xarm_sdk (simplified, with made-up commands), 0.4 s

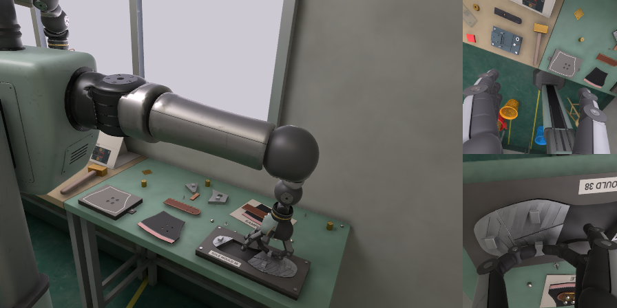R 262 -584 32, 2 9 -100, 28 96 9, 7, tips 0 -14 128, 23 77 145, 0 11 130, -23 89 140. L 446 190 395, 0 0 -100, 0 -100 0, 126, tips 0 76 145, 23 -74 147, 0 -74 147, -23 -74 147. Base. Camera -495 -558 701, 90 14 -42, 19 -98 8
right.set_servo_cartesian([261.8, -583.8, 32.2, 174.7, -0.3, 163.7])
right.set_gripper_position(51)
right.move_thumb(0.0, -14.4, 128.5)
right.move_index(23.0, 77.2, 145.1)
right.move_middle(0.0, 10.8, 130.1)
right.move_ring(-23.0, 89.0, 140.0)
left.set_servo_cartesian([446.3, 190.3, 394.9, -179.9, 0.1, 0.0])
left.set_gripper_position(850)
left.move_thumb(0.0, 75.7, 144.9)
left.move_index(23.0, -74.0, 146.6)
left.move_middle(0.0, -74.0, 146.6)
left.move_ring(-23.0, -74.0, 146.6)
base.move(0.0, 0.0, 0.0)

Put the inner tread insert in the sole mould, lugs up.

right.set_servo_cartesian([260.8, -583.9, 30.5, 174.7, -0.3, 163.7])
right.set_gripper_position(0)
right.move_thumb(0.0, -2.4, 120.4)
right.move_index(23.0, 78.0, 145.2)
right.move_middle(0.0, -7.2, 118.6)
right.move_ring(-23.0, 90.1, 139.6)
left.set_servo_cartesian([446.0, 190.3, 395.0, -180.0, 0.1, 0.0])
